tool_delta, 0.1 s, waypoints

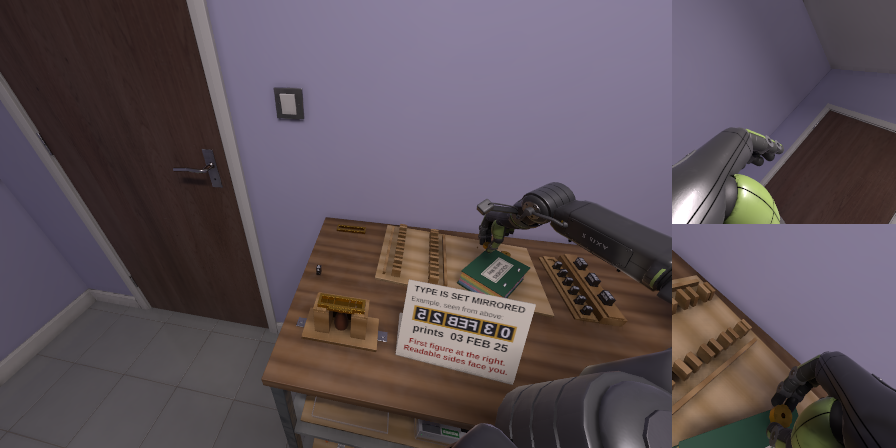R 404 467 547, 2 100 0, 11 0 99, 15, tips 15 33 124, 23 62 124, 6 64 125, -10 43 56, -22 42 51. L -492 80 -24, 14 -12 98, 92 38 -8, 96, tips 15 12 123, 21 -106 124, 4 -106 125, -13 -107 122, -28 -104 102. Base. Head -33 36. Camera 574, 0 59 81, 100 0 0

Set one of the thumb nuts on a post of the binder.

R488454500501501495486t500520493i499493497m500488494r500500500l500500500 L500500500 B500500500 E501500
